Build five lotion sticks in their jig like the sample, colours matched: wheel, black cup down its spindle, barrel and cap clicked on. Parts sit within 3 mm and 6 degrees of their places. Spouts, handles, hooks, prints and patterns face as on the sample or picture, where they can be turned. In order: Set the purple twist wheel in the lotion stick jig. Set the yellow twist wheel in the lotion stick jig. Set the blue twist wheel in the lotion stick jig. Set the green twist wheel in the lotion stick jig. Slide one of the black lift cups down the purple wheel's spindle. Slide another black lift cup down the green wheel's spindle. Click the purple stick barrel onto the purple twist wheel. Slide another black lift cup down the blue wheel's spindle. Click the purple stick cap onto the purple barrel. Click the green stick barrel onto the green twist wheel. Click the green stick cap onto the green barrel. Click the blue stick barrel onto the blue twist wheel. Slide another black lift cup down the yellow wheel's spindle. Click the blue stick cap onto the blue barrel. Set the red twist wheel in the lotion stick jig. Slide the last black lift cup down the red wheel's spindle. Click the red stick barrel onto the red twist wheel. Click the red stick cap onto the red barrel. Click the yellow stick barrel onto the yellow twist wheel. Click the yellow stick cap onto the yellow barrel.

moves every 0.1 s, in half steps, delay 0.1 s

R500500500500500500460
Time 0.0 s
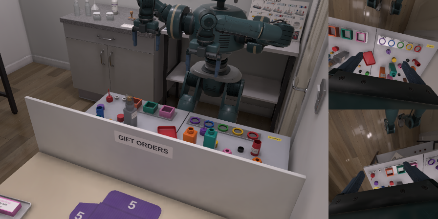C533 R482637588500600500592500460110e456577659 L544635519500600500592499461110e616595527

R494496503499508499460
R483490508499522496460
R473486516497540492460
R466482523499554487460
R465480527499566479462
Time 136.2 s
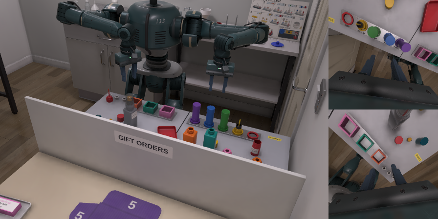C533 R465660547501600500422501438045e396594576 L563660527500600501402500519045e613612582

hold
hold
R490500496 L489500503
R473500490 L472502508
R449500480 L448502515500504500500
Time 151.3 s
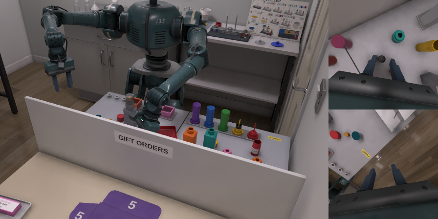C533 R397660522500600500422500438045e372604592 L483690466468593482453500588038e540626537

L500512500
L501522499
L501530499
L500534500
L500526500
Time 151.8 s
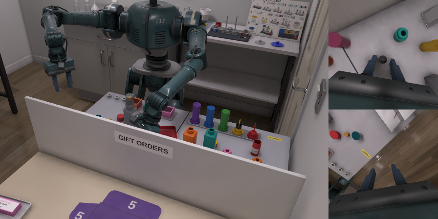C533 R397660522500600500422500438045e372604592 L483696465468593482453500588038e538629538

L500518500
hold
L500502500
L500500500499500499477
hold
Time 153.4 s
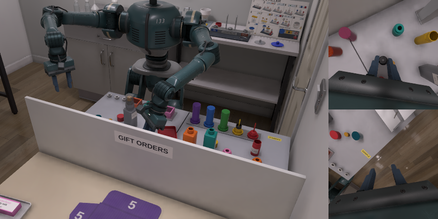C533 R397660522500600500422500438045e372604592 L491684471468593481453502588023e551621538

L586462553
L590470551503502500500
L595476550e595482547
L599478545e589482553
L597480541
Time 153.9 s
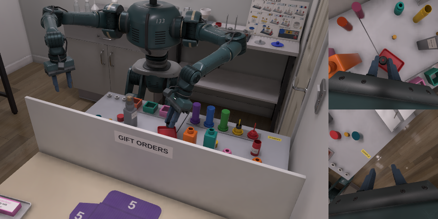C533 R397660522500600500422500438045e372604592 L517674486468593482453501588023e585612550

L599482537
L602482534
L603482530
L603482527
L605480523
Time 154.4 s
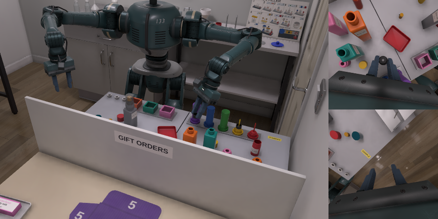C533 R397660522500600500422500438045e372604592 L544669495467593483453500588023e603614566

L605480520
L606482516
L606482510
L606486507
L607490503
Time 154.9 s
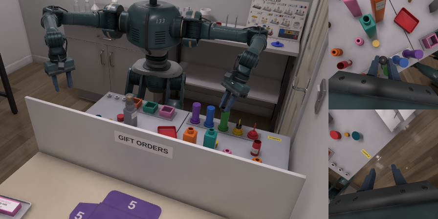C533 R397660522500600500422500438045e372604592 L573664499467593483453500588023e612617579

L607496500
L605504497
L593518495
L578532493e496498496
L552540493
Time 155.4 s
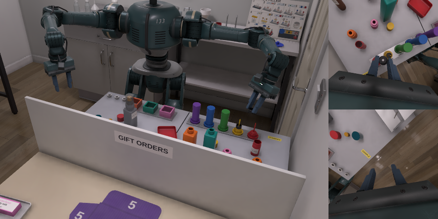C533 R397660522500600500422500438045e372604592 L599667498467593484453499588023e613618582

L530540496
L513536499
L504526499
L500516500
L500510500
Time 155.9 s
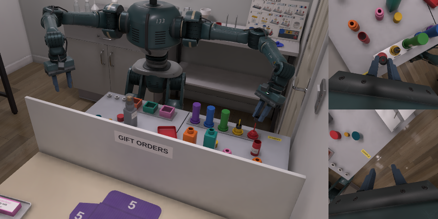C533 R397660522500600500422500438045e372604592 L603675498468593483453500588023e613619581

L500504500
hold
hold
L499504501
L499510501
L499514501
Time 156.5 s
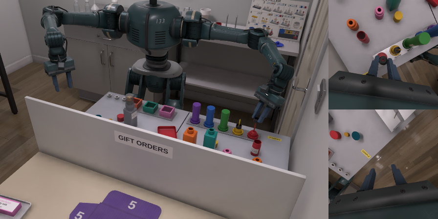C533 R397660522500600500422500438045e372604592 L603677498468593483453500588023e613619581

L500516500
L500520500
L500524500
L500528500
L500532500
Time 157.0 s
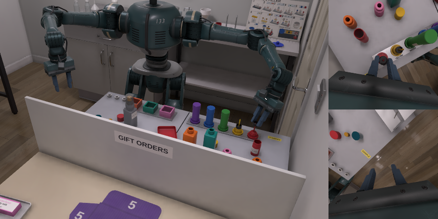C533 R397660522500600500422500438045e372604592 L603683498468593483453500588023e612620580

L500532500
L500530500
L500524500
L500518500
L500510500
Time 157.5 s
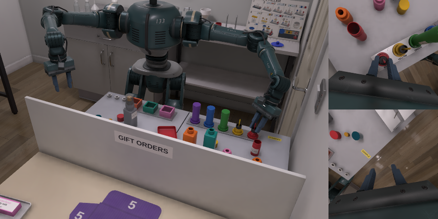C533 R397660522500600500422500438045e372604592 L603690498468593483453500588023e612621579

hold
hold
L500504500500500500514
L500502500
hold
L500496500
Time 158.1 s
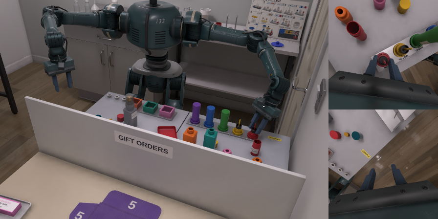C533 R397660521500600500422500438045e372604592 L603690498468593483453500588037e612622579

L500486500
L500474500
L500452497500496500500
L497434489501488499500
L496430476503470497500
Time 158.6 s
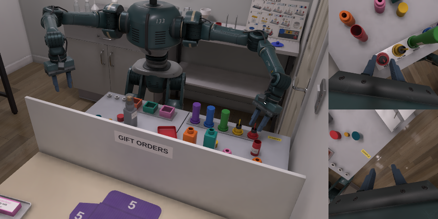C533 R397660522500600500422500438045e372604592 L603682497468593482451500587037e612620580

L494436463504452496508
L494452458506440494500e487476479
L494470458506436494500
L497480460506436494500
L497488463507436496500
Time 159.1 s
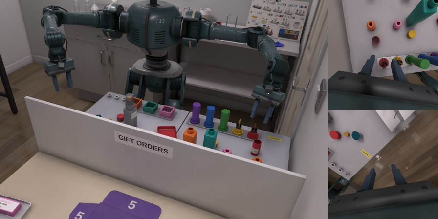C533 R397660522500600500422500438045e372604592 L601669487483595474416500555045e609615575

L497492463507436499500
L496498465507436499500
L496504465507434499500
L494510466507436499500
L494524466506444500500
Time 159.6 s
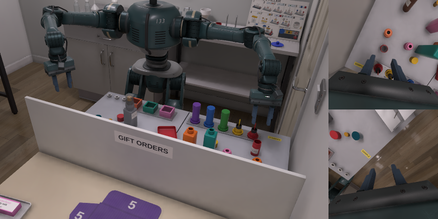C533 R397660522500600500422500438045e372604592 L600668477501597476400501498045e601612564

L496538470506454500500
L497546480504470501500
L497544489501486501500
L499534496
L500524500
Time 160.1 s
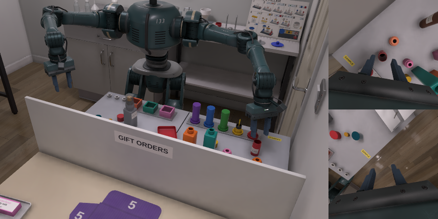C533 R397660521500600500422500438045e372604592 L599678472507598481405501469045e594615557

L500516500
L500508500
hold
hold
hold
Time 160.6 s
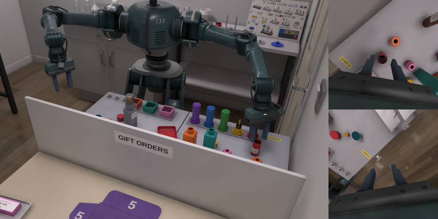C533 R397660522500600500422500438045e372604592 L599681472507598481405501469045e594617557

L503510500
L503520500
L500532500
L500538500
L500538500
L500534500
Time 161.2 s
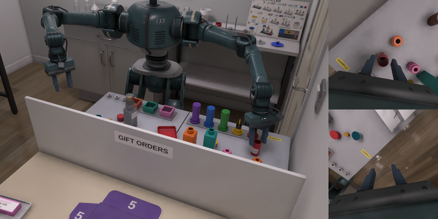C533 R397660522500600500422500438045e372604592 L600688472507598481405501469045e593620556

L500524500
L500514500
L500508500
hold
hold
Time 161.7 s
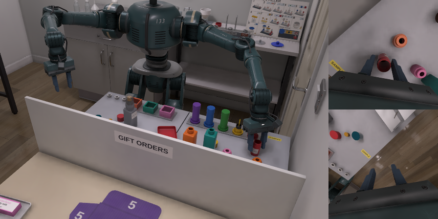C533 R397660522500600500422500438045e372604592 L600693472507598481405501469045e593622555

L499498499500500500476
hold
hold
hold
hold
hold
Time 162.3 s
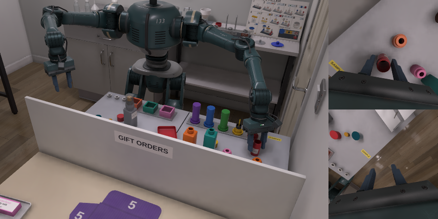C533 R397660522500600500422500438045e372604592 L600693472507598481405501469043e592622555

hold
hold
hold
hold
L501488501
L501472501500502500500
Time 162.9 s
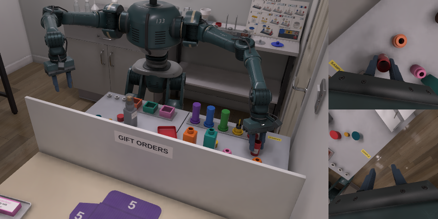C533 R397660522500600500422500438045e372604592 L600693472507598481405501469031e593621555

L500448506500512500500e511470511
L500430511500524500500
L501428518500542500500
L501438521500558500500
L500450523500566500500
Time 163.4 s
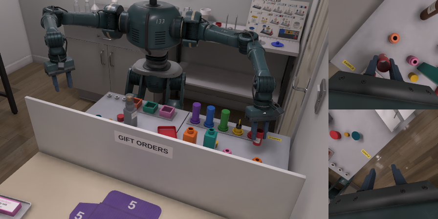C533 R397660522500600500422500438045e372604592 L600678475502598479400501492031e598615561

L500460523500568500500
L500468523501568499500
L501472521501568499500
L501474521501566501500
L501476521501566501500
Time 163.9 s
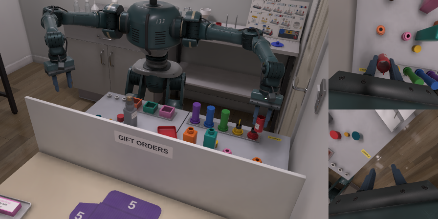C533 R397660522500600500422500438045e372604592 L600668481490598483415501552031e602614565

L501480521500568500500
L500480523500568500500
L503482523500568500500
L501484521500568500500
L503486523500568500500e494490497
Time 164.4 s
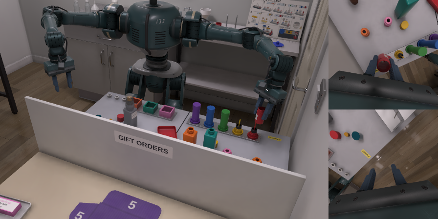C533 R397660522500600500422500438045e372604592 L600663486482598491455500590031e602613565

L501488524501568499500
L504490524501568499500
L504496524500568500500
L506504525500566500500
L507514527500566500500
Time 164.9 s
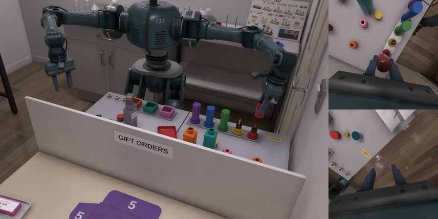C533 R397660521500600500422500438045e372604592 L601660493480598505523499597031e601612564

L506534525500558500500
L504552521500546500500
L504556513500528500500
L501550504500512500500
L500540503
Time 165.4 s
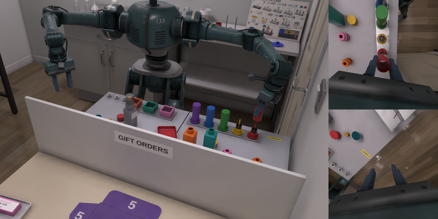C533 R397660522500600500422500438045e372604592 L603671498484598513560499580031e602616565

L500528500
L500516500
L499508499
L500504500
hold
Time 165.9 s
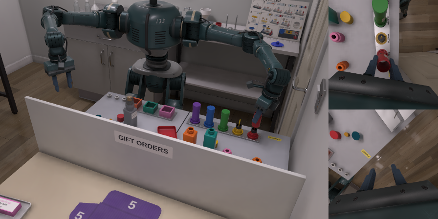C533 R397660522500600500422500438045e372604592 L602677498484598513561499580031e603618565

hold
hold
L500508500
L499516501
L497520500
L499518499
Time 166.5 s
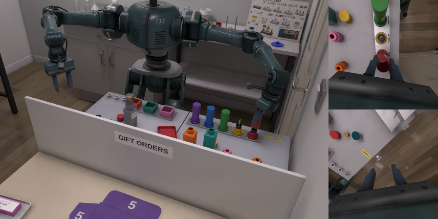C533 R397660522500600500422500438045e372604592 L602679499484598513560499580031e603619565

L500518500
L500518500
L500518500
L500518500
L500516500
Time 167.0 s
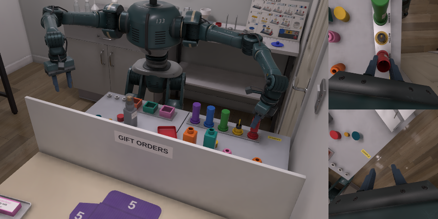C533 R397660522500600500422500438045e372604592 L602684499484598513560499580031e602620565

L500514500
hold
hold
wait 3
L501512501
L503518503
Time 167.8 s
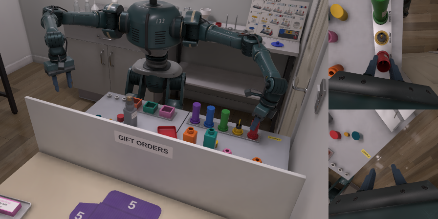C533 R397660522500600500422500438045e372604592 L602686499484598513560499580031e602621565

L503524503
L503528503503500500500
hold
hold
L501518501
L501510501
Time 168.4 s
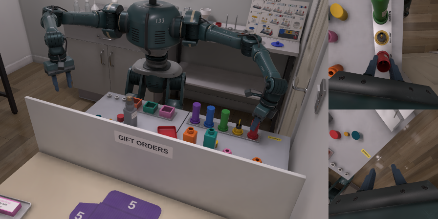C533 R397660522500600500422500438045e372604592 L602686499484598513560500580031e602621564

hold
Re500500500 L501510501e499494499
hold
hold
hold
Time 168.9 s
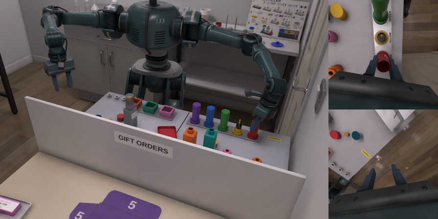C533 R397660522500600500422500438045e372604592 L602686499484598513560499580031e602620564

L501506501500500500514
L500502500
hold
L500498500
L500486500
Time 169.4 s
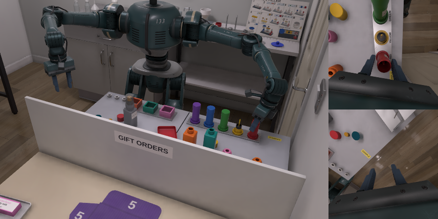C533 R397660521500600500422500438045e372604592 L602686499484598513560499580045e602620565

L500470500
L497446500
L493422501
L475410503
L453410507500498497500
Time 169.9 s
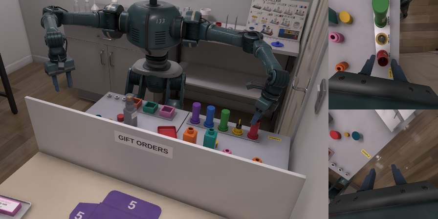C533 R397660522500600500422500438045e372604592 L601673499484598513560500580045e603615566

L431422513497498494500
L414438515497496494500
L402458518497494494500
L395472517496494493500e497486500
L392482517496496493500e492482494
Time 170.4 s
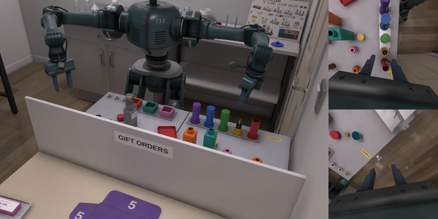C533 R397660522500600500422500438045e372604592 L580656502489599510557499582045e604610569

L391488518494496494503
L391492518493494493500
L392494517494492492500
L392494517496494493500
L391494518496494493500e456476462
